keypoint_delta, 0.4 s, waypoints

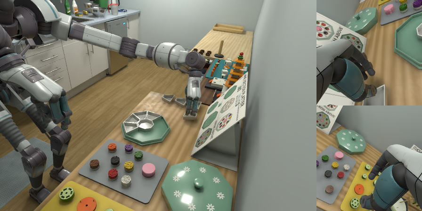R -280 363 450, 0 100 0, 92 0 -40, 28, tips 21 25 153, 22 91 155, 9 54 93. L 187 575 847, -2 100 1, -5 -1 100, 22, tips 21 -36 154, 33 -79 155, 9 -79 154. Base. Camera 647, 3 55 84, 100 -5 0

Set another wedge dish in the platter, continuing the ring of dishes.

R500500500504500498495500502t500500500i499500500m500500500 L516514506503500507500501498t500500500i500500500m500501500 B500500500
